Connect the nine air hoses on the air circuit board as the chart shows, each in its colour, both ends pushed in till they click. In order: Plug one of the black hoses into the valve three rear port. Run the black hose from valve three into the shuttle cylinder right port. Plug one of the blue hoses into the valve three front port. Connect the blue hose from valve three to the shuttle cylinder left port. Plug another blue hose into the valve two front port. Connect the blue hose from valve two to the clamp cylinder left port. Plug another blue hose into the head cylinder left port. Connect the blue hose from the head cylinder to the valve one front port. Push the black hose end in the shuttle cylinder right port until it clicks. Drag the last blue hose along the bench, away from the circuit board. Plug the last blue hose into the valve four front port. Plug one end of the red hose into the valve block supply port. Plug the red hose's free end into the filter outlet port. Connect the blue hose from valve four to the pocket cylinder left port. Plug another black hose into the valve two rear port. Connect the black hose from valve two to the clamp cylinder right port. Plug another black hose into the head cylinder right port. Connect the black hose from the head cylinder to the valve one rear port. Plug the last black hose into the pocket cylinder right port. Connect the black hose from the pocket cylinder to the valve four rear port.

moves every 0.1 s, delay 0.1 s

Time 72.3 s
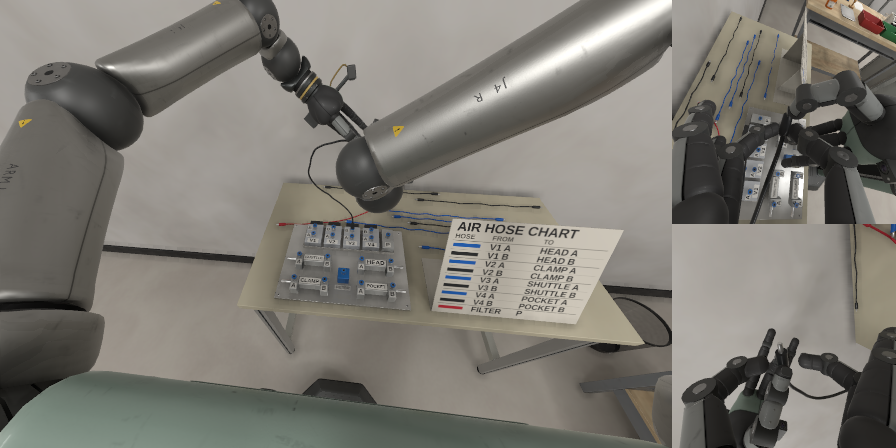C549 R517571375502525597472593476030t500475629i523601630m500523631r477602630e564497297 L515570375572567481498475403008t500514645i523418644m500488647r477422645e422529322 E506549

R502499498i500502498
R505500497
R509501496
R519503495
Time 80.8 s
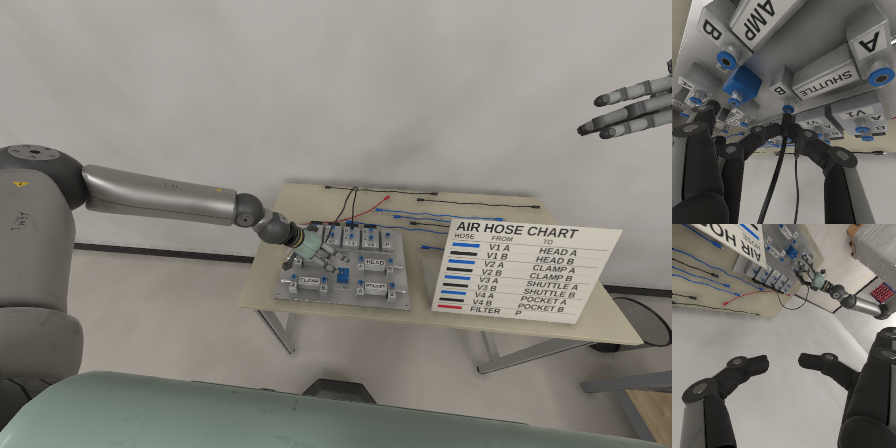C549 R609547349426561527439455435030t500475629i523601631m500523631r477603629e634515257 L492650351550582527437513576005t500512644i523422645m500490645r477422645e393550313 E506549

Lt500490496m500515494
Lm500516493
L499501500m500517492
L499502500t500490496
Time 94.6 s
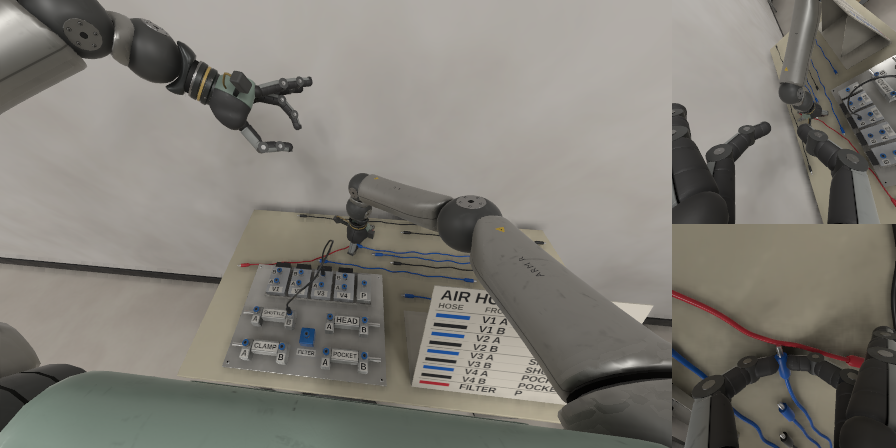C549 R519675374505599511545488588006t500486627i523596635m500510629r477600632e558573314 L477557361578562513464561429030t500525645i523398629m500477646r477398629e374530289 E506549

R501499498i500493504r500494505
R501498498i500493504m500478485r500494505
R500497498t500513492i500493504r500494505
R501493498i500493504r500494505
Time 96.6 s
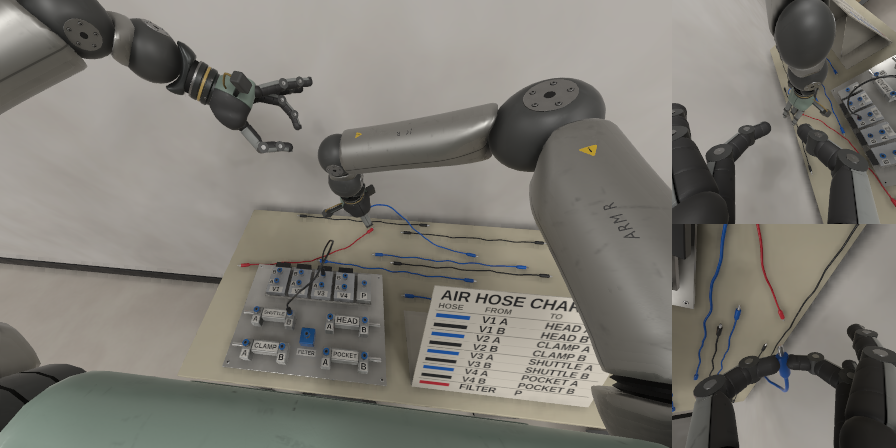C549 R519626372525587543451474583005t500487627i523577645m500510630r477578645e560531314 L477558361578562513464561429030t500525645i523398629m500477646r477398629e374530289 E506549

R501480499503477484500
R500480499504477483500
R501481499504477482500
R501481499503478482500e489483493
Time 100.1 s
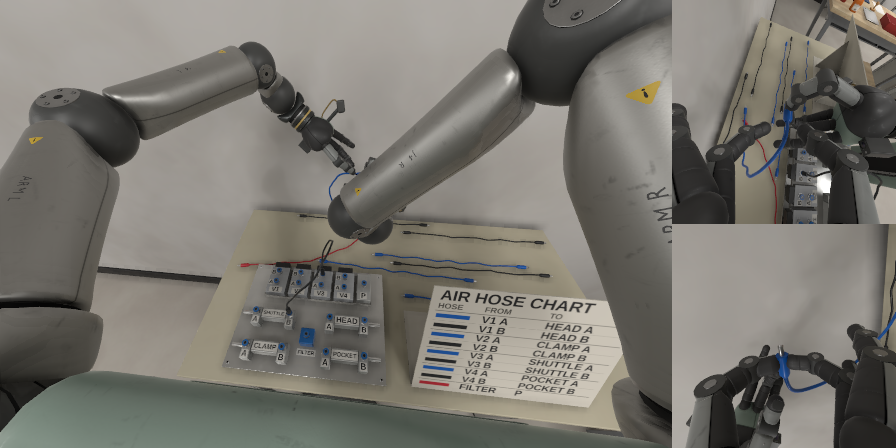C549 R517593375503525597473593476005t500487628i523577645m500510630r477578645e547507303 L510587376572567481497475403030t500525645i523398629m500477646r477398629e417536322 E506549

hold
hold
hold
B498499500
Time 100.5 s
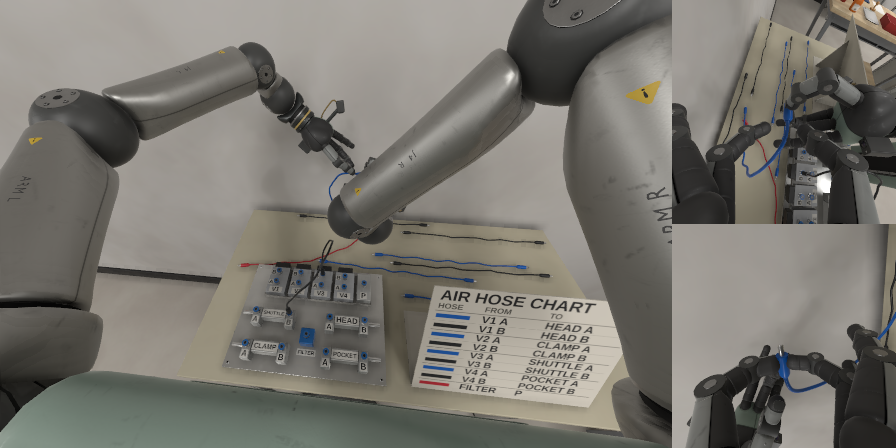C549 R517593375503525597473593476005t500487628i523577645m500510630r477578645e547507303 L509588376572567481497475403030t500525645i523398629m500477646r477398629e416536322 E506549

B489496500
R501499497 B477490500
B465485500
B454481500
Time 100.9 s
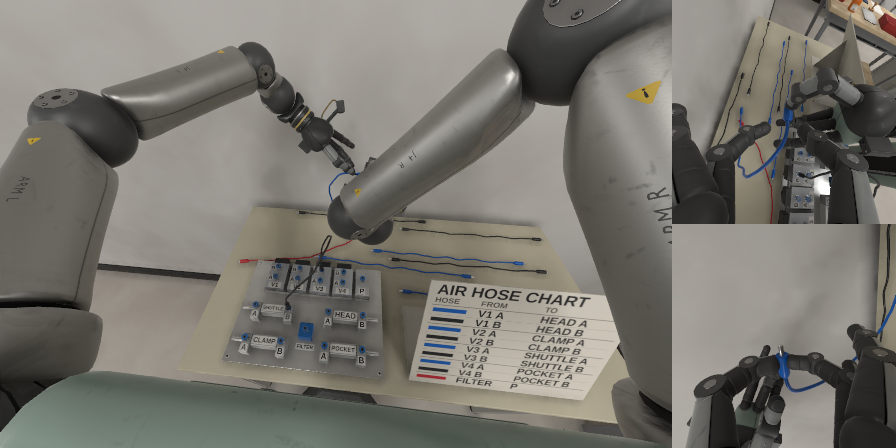C549 R518594374503526597473593476005t500487628i523577645m500510630r477578645e547506302 L510588375572567480497474403030t500525645i523398629m500477646r477398629e416536321 E506549

B446479500
B444477500
B443476500
B447478500
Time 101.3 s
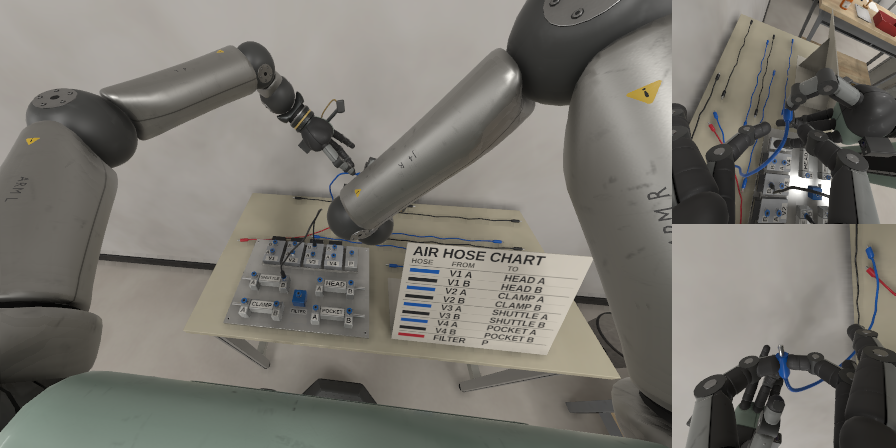C549 R517593375503525597473593477005t500487628i523577645m500510630r477578645e546507304 L510587376572567481497475403030t500525645i523398629m500477646r477398629e416536322 E506549

B453481500
B462484500
B474489500
B486494500
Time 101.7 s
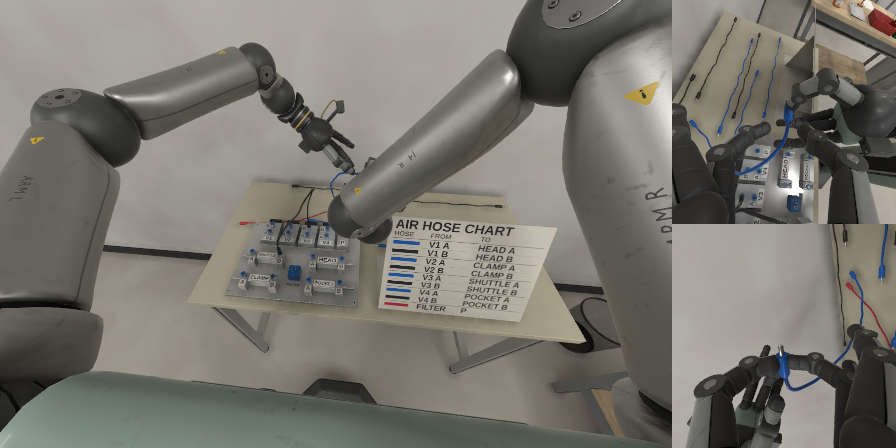C549 R517593376503525597473593477005t500487628i523577645m500510630r477578645e546507307 L509587377572567481498475403030t500525645i523398629m500477646r477398629e416536325 E506549

hold
hold
hold
hold
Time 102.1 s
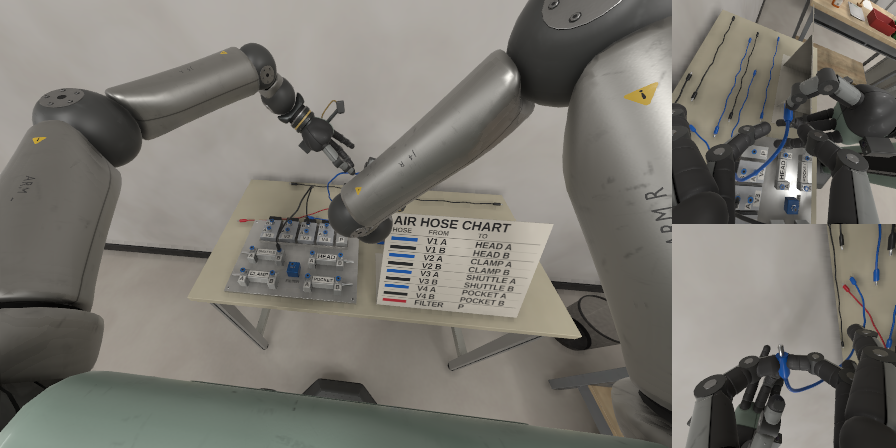C549 R517594376503525597473593476005t500487628i523577645m500510630r477578645e547507303 L510588377572567480497474403030t500525645i523398629m500477646r477398629e417536321 E506549

hold
hold
hold
hold
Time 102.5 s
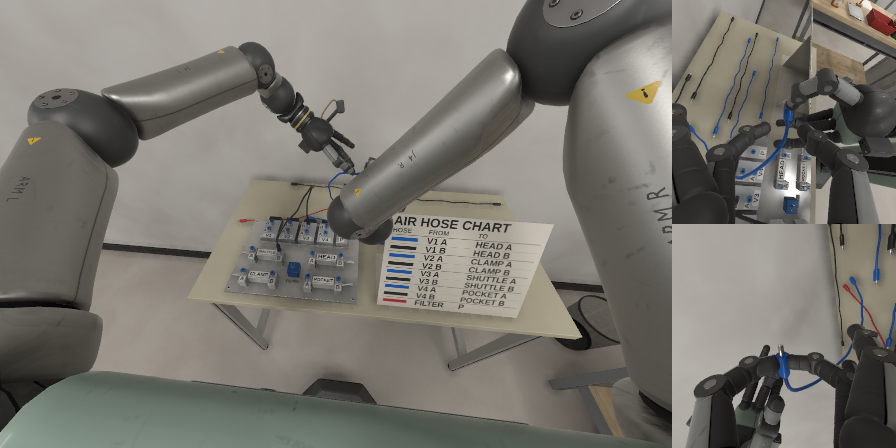C549 R517593375503525597473593477005t500487628i523577645m500510630r477578645e547507304 L509587376572567481497475403030t500525645i523398629m500477646r477398629e416536322 E506549

hold
hold
hold
hold
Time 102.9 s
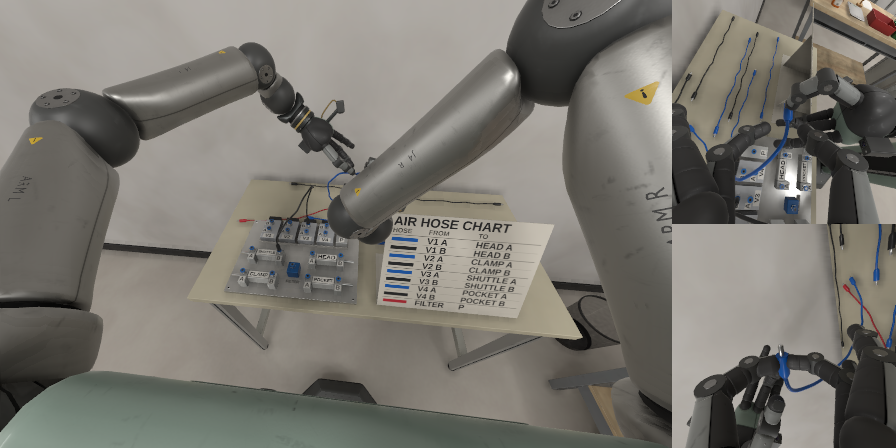C549 R517593375503525597473593476005t500487628i523577645m500510630r477578645e547507303 L509588376572567481497475403030t500525645i523398629m500477646r477398629e417536321 E506549

hold
hold
hold
hold
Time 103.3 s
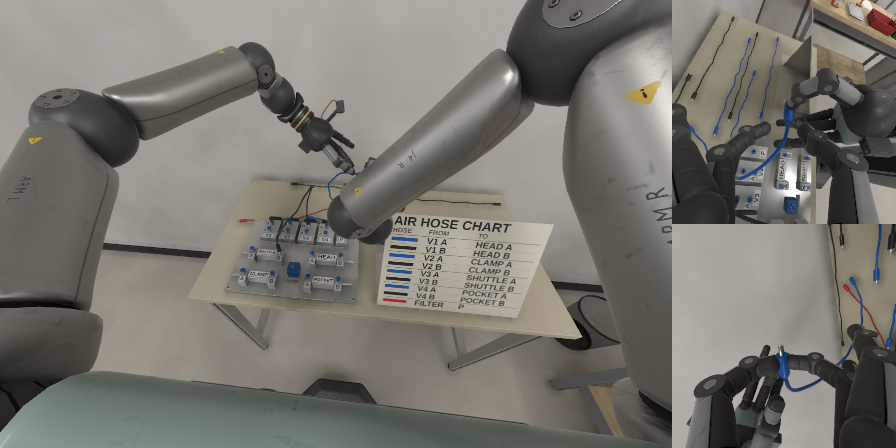C549 R517593375503525597473593476005t500487628i523577645m500510630r477578645e547507303 L509587376572567481497475403030t500525645i523398629m500477646r477398629e416536322 E506549

hold
hold
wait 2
L504501497
L508503496
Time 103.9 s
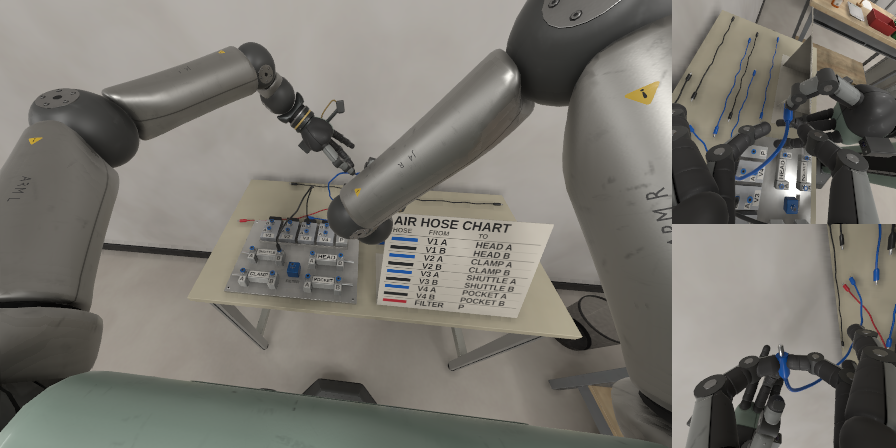C549 R517593375503525597473593476005t500487628i523577645m500510630r477578645e547507303 L510588376572567481497475403030t500525645i523398629m500477646r477398629e416536322 E506549

L512506494
L513507494
L511506495
L508504496
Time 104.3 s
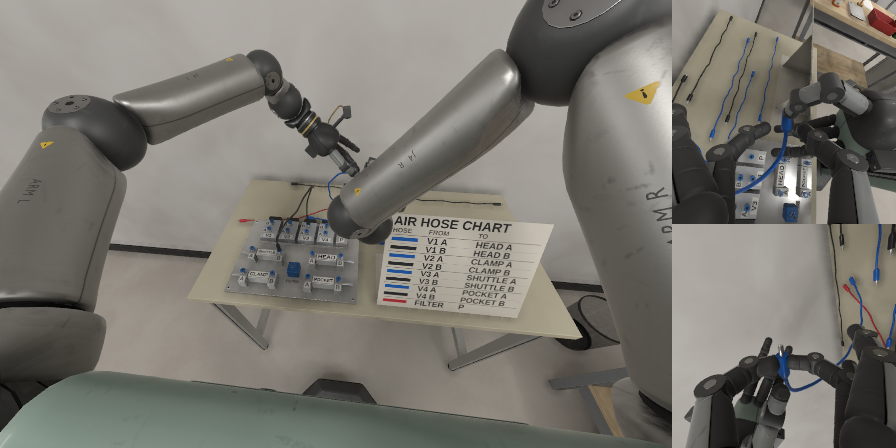C549 R517593375503525597473593476005t500487628i523577645m500510630r477578645e547507303 L514590374572567481497475403030t500525645i523398629m500477646r477398629e418538322 E506549

L504502497
hold
hold
Lt500496500m500503500
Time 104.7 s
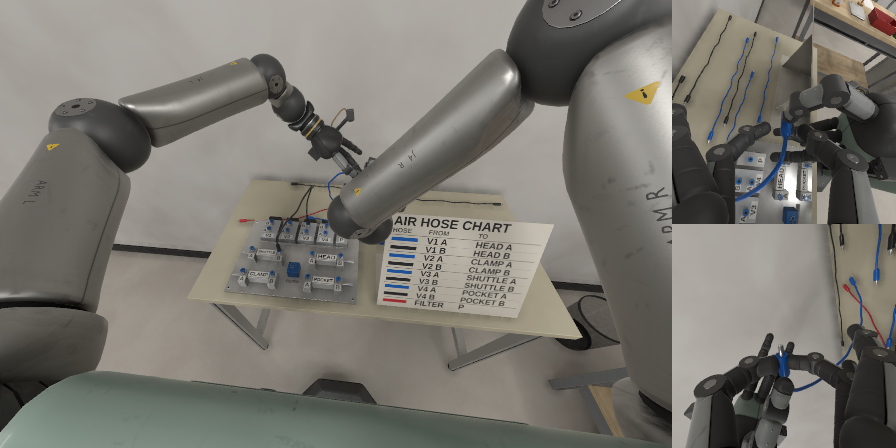C549 R517593375503525597473593476005t500487628i523577645m500510630r477578645e547507303 L515591374572567481497475403030t500525645i523398629m500477646r477398629e418539323 E506549

Lt500495500m500505500
Lt500495500
Lt500495500m500505500
Lt500495500m500505500
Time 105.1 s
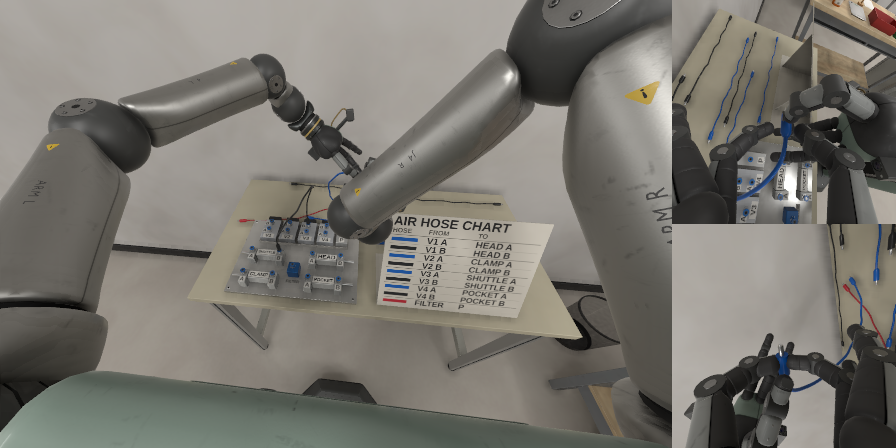C549 R517593375503525597473593476005t500487628i523577645m500510630r477578645e547507303 L515591374572567481497475403021t500521645i523398629m500481646r477398629e418539323 E506549

Lt500495500m500505500
Lt500495500m500505500
Lt500499500m500505500
Lt500501500m500505500
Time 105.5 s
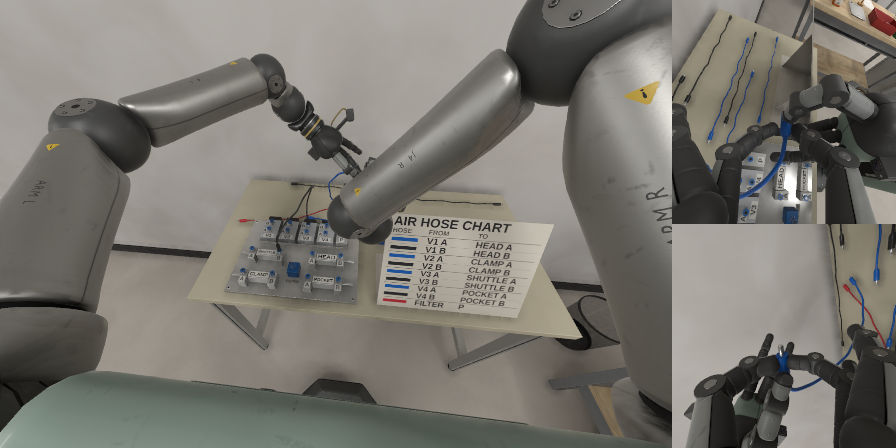C549 R517593375503525597473593476005t500487628i523577645m500510630r477578645e547507303 L515591374572567481497475403013t500517645i523398629m500486647r477398629e418539323 E506549

Rt500512493m500477482 Lm500505500
Lt500495498m500504498
Lt500488496i500504504m500513494r500503503
Lt500482492i500506505m500521488r500506505
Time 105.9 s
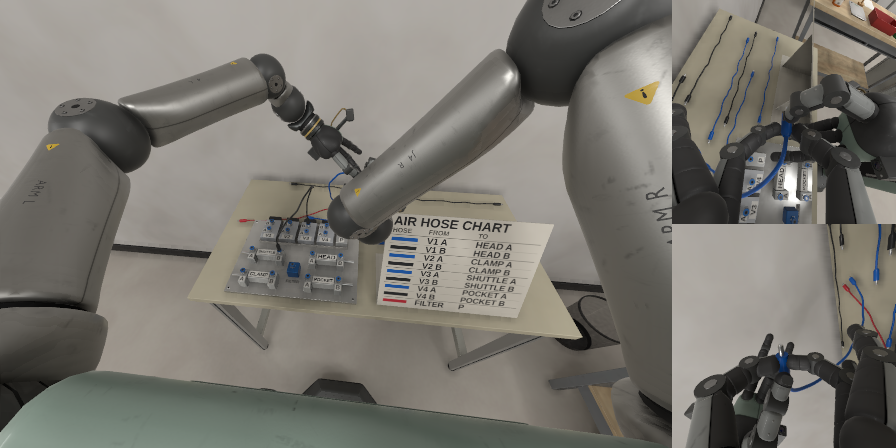C549 R517593375503525597473593476005t500487628i523577645m500510630r477578645e547507303 L515591374572567481497475403010t500518645i523398629m500490647r477398629e418539323 E506549

Lt500481492m500523488r500506505
Li500506505r500506505
Li500506505m500523488r500506505
Li500507505r500507505
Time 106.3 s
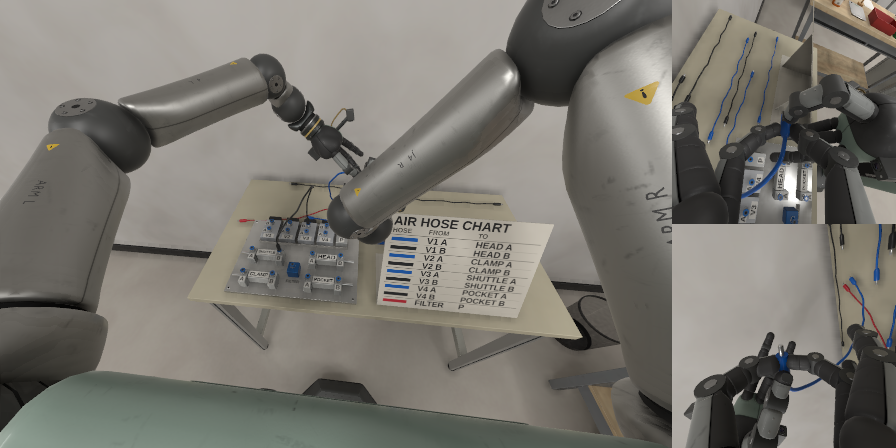C549 R517593375503525597473593477005t500487628i523577645m500510630r477578645e547507303 L515591374572567481497475403007t500515644i523404635m500490646r477404634e418539323 E506549

Lr500507505
Lr500507504
Rt500506497m500487492 Li500505503r500507504
Rt500500499m500499500 Li500506503r500507504
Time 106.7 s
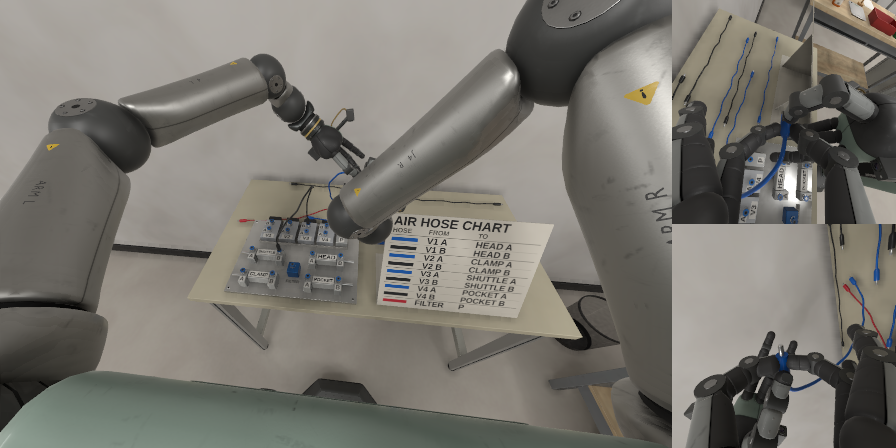C549 R517593375503525597473593477005t500487628i523577645m500510630r477578645e547507303 L515591374572567481497475403007t500515644i523411640m500490646r477412640e418539323 E506549

Rt500499500m500501500 Li500506503r500507504
hold
Rt500499500 Lt500484493i500505502m500524487r500504502
Ri500502499m500501500r500502499
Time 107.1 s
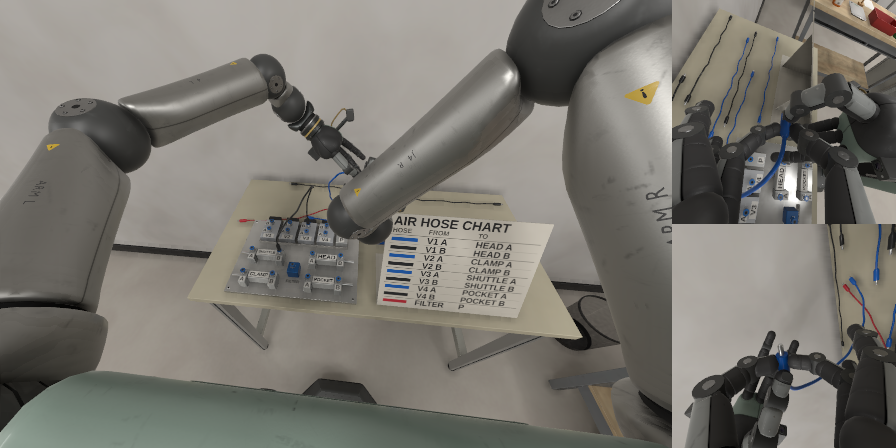C549 R517593375503525597473593476009t500485628i523577645m500512631r477578645e547507303 L515591374572567481497475403007t500514644i523417643m500490646r477419644e418539323 E506549

Rt500495500i500503499m500505499r500503499 Li500505502
Rt500490501i500514493m500511500r500512493
Rt500487501i500517491m500512500r500514492
Rt500492501i500516490m500508501r500514492
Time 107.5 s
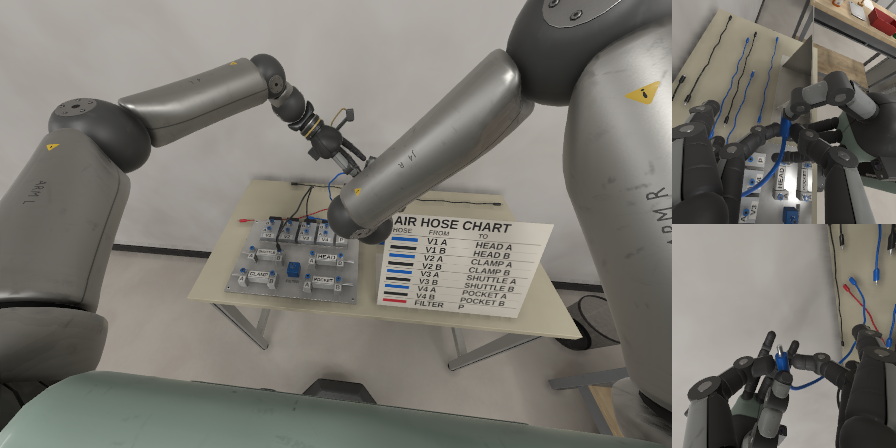C549 R517593375503525597473593476020t500480628i523585642m500518630r477584642e547507303 L515591374572567481497475403007t500514644i523422645m500490646r477421645e418539323 E506549

Rt500497500i500511492m500503500r500511493
Rr500509493
Rt500501500i500508493r500508494
hold
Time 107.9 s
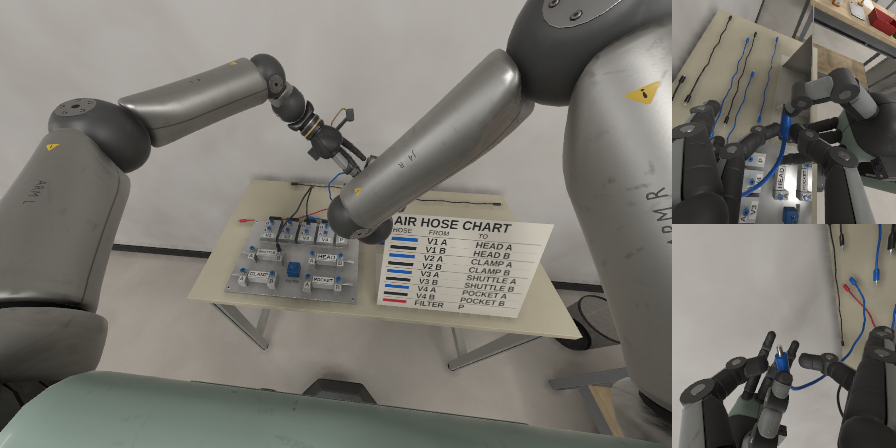C549 R517593375503525597473593476031t500475628i523597634m500523631r477598633e547507303 L515591374572567481497475403007t500514644i523422645m500490646r477421645e418539323 E506549

Ri500504496
Ri500503497r500501499
Ri500503497
hold
R504500497
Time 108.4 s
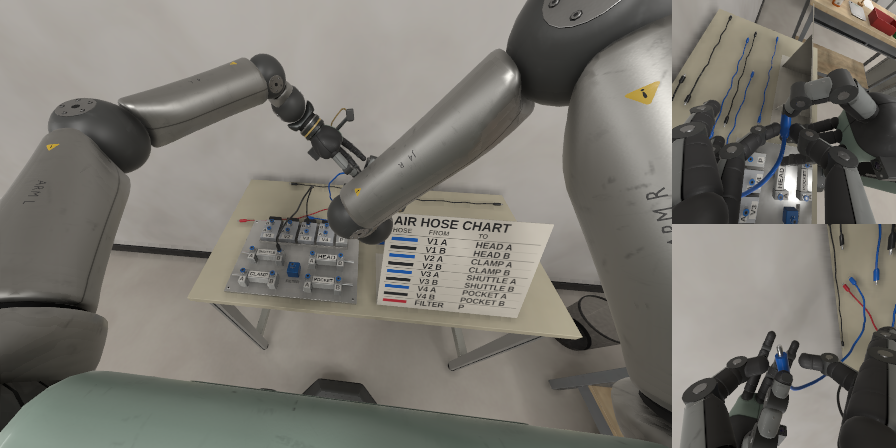C549 R517593375503525597473593476030t500475629i523599632m500523630r477602629e547507303 L515591374572567481497475403007t500514644i523422645m500490646r477421645e418539323 E506549

R508501496
R517502495
R528503493
R539499491e545499502 L501499498501502501500
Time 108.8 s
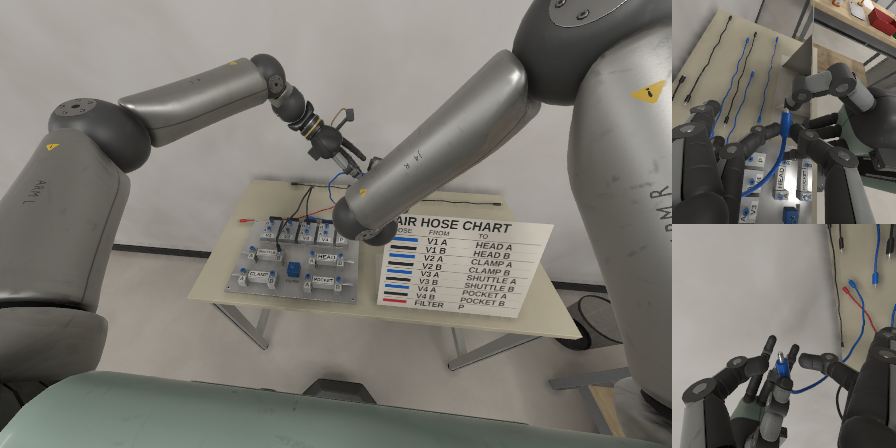C549 R521594375503525597473593476030t500475629i523600631m500523630r477602629e549507303 L515591374572567481497475403007t500514644i523422645m500490646r477421645e418539323 E506549

R547492491e573498498 L500500497503504502500
R549485491498502502500e584493486 L499500495507509504500
R543481490495504504500e578491476 L496501492510515507500
R528479490492507508500e563496476 L493501491513519509500
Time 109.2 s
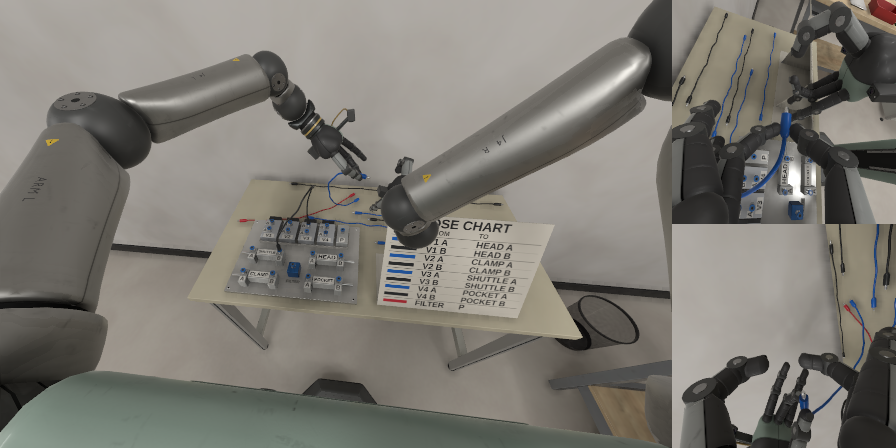C549 R540591372504526596472593476030t500475629i523600631m500523630r477603629e575505301 L514592373568570479491479403007t500514644i523422645m500490646r477421645e420536322 E506549

R513481491488511511500e541501483 L491502491515521509500
R504483492485513514500 L489504490515524510500
R499484493483514516500 L487506490514524512500
R499484493482514517500 L488507489513524513500
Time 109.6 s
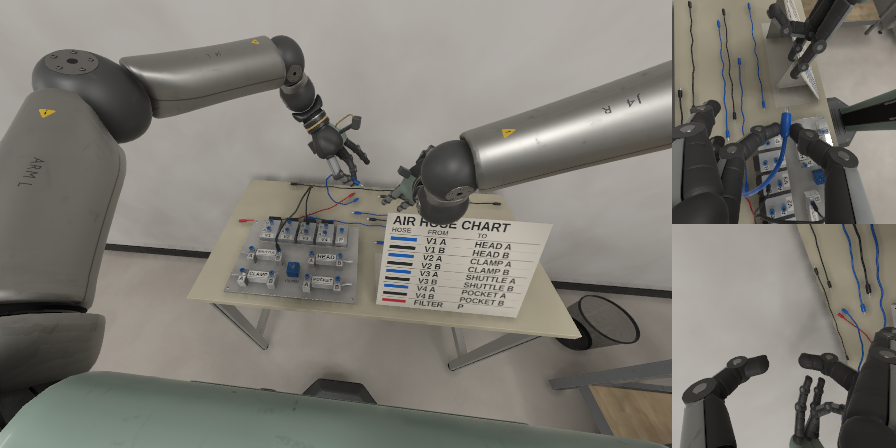C549 R548584369512543589454582466030t500475629i523600631m500523630r477603629e594503293 L510594370551583476463496407006t500514644i523422645m500490646r477421645e428525322 E506549

R500485492481512518500 L489508487513524514500
R501485491481511519500 L489510486513524515500
R502485491482509519500 L489512487513523514500e522478491
R501485492482508520500 L488513487514523512500
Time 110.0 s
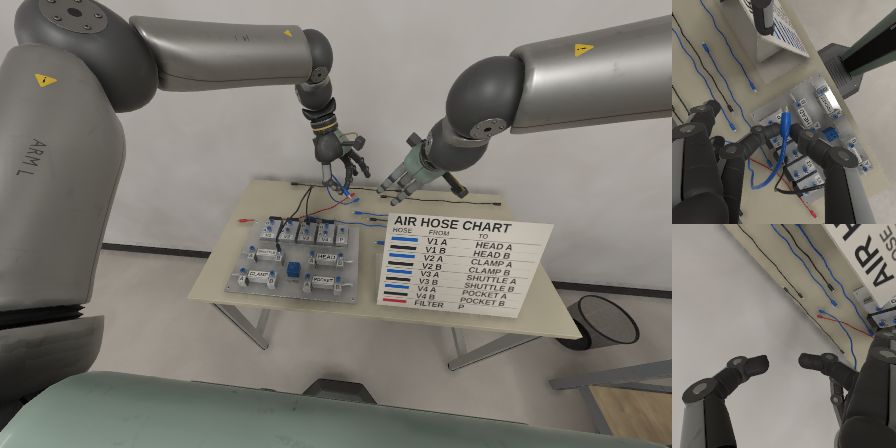C549 R548578366511569571428555458030t500475629i523600631m500523630r477603629e602500286 L504598366525595480432502427006t500514644i523422645m500490646r477421645e438514319 E506549

R500485493483506521500 L486514486515524511500
R499486492484504522500 L485515486516524510500
R500485492485503524500 L486516486517524508500
R502485491487502524500 L486517486517523506500
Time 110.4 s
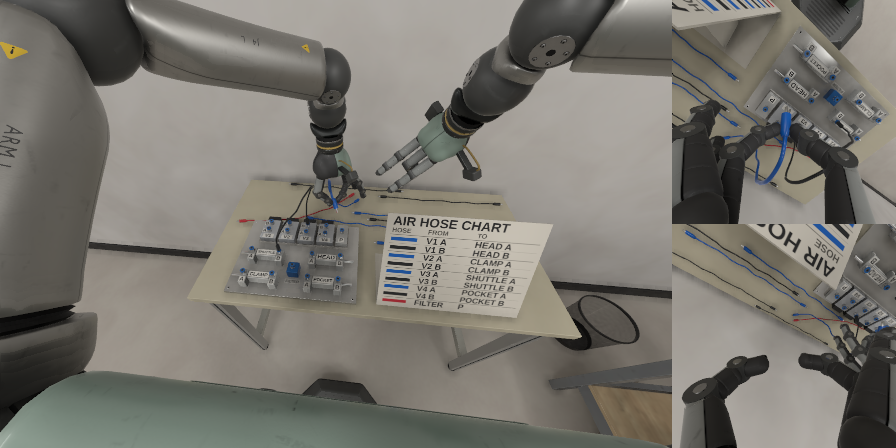C549 R548572362492586551413518455030t500475629i523600631m500523630r477603629e612504281 L498605361503600497410502456006t500514644i523422645m500490646r477421645e440506315 E506549

R502485491488501525500e525519486 L485519485517522505500e484498497
R501485491490500526500 L483523485518521504500e481503500
R500484490492498527500 L479529484518519503500e480509503
R500485490495497526500 L477534485517515502500e475523510
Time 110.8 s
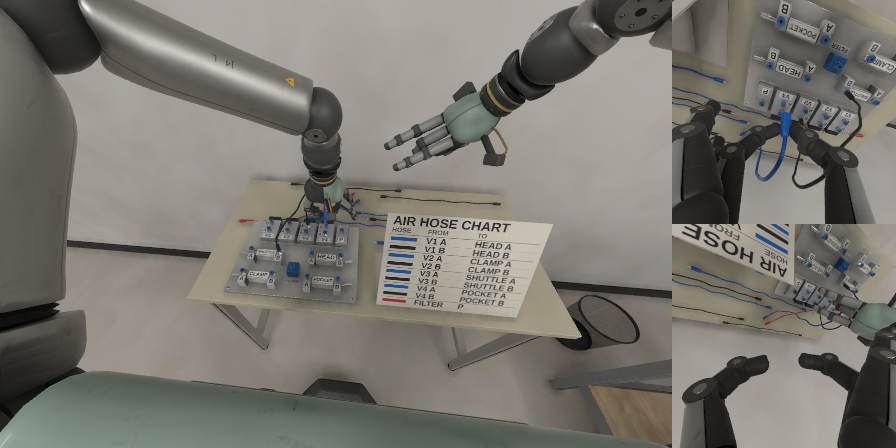C549 R548565359460585535413477457030t500475629i523600631m500523630r477603629e623512274 L492614356499597523401501489006t500514644i523422645m500490646r477421645e433504313 E506549

R501486491497497525500 L476538489515511500500e468541516
R500489492499497521500 L477537503512508500500e465550516
R499492494500497515500 L478532520508505500500e467550511
R499495496501498508500 L480526534504502500500e473542506
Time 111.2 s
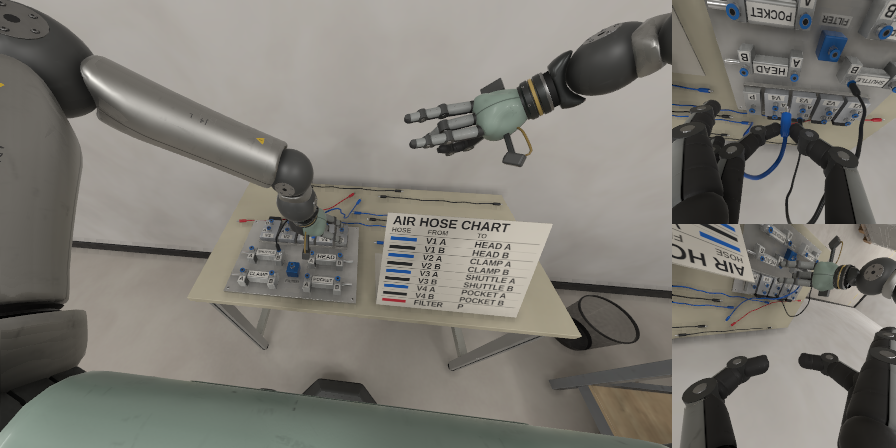C549 R549559355431567528429446456030t500475629i523600631m500523630r477603629e634525266 L482629353503590543400500508006t500514644i523422645m500490646r477421645e420519318 E506549

R499497498 L482522543e483529503
R498498498500500501500 L487518541e491525503
L490517533e493526503
L493515523e495522502
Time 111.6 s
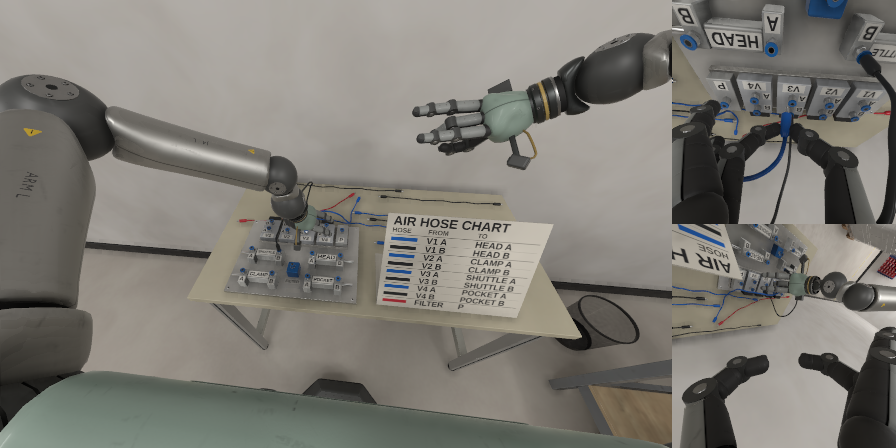C549 R549558354426561528434441454030t500475629i523600631m500523630r477603629e636528264 L476639370504589546400500509006t500514644i523422645m500490646r477421645e412533320 E506549

L495510513e500512502
L498505506
hold
hold
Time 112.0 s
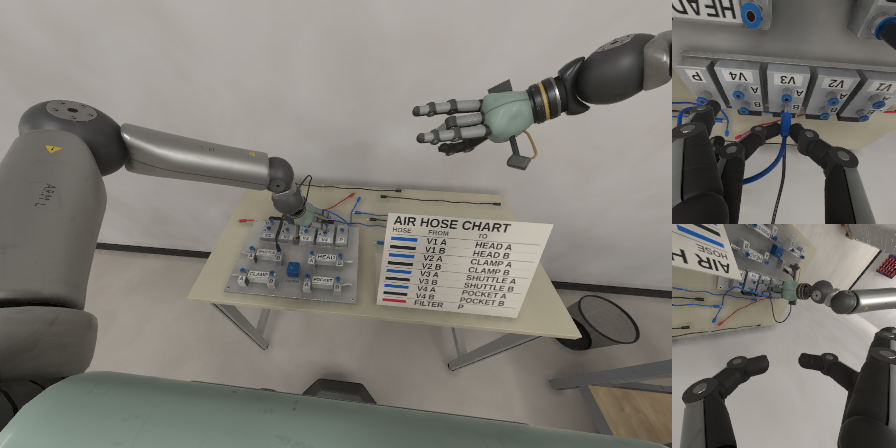C549 R549558354426561527434441454030t500475629i523600631m500523630r477603629e636528264 L474645377504589546400500509006t500514644i523422645m500490646r477421645e411539321 E506549

hold
hold
hold
L498499499
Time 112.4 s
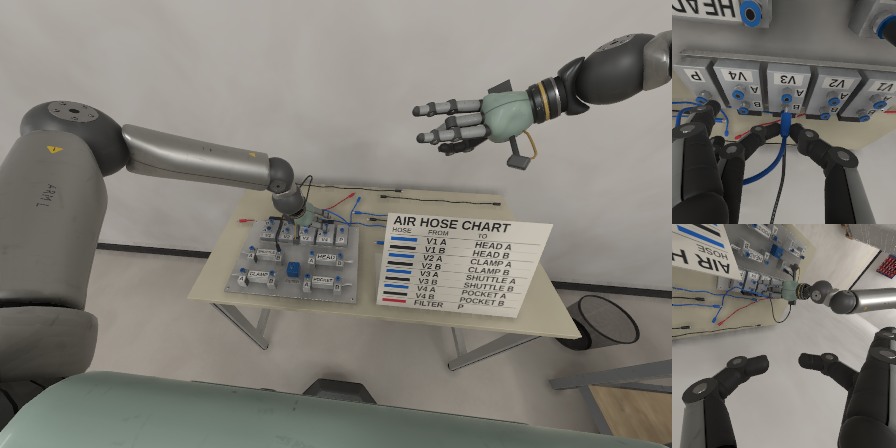C549 R549558354426561527434441454030t500475629i523600631m500523630r477603629e636528264 L474645377504589546400500509006t500514644i523422645m500490646r477421645e411539321 E506549

R497499499
L498499499
hold
hold
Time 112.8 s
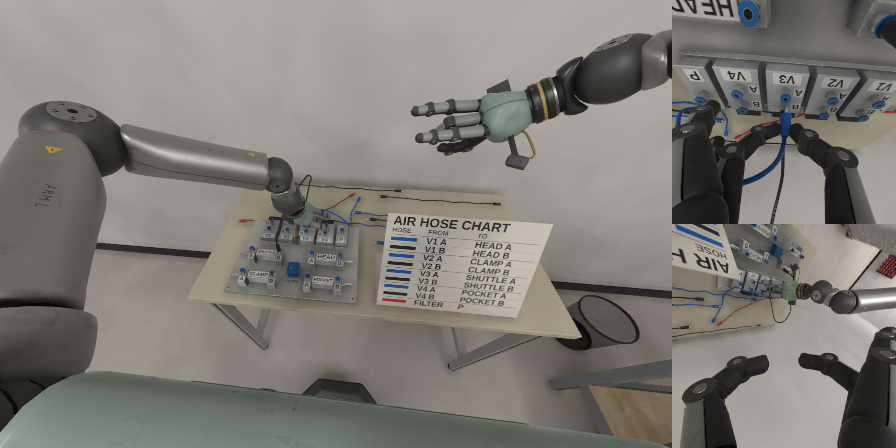C549 R548558354426561527434441454030t500475629i523600631m500523630r477603629e636528264 L473645377504589546400500509006t500514644i523422645m500490646r477421645e411539321 E506549

hold
hold
L499500499502500499500
L499502499503500498500
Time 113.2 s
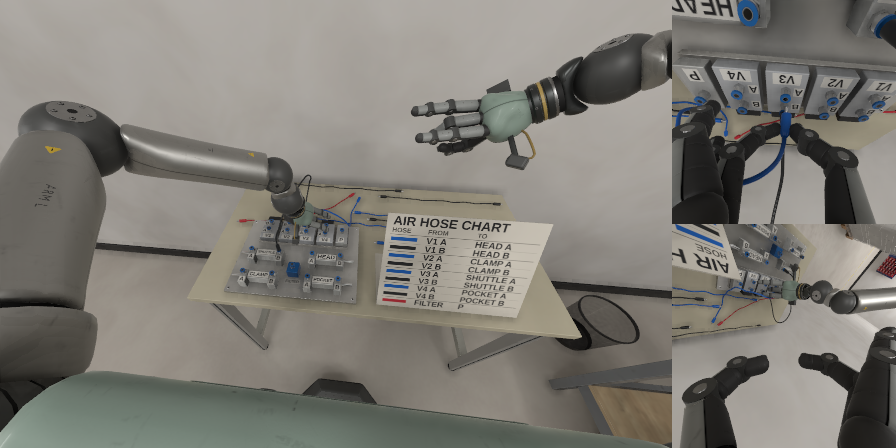C549 R548558354426561527434441454030t500475629i523600631m500523630r477603629e636528264 L473645377505588547400500509006t500514644i523422645m500490646r477421645e411539321 E506549

L499505499505500497500
L499506498506500496500
L499506498505500497500
L499503499504500498500
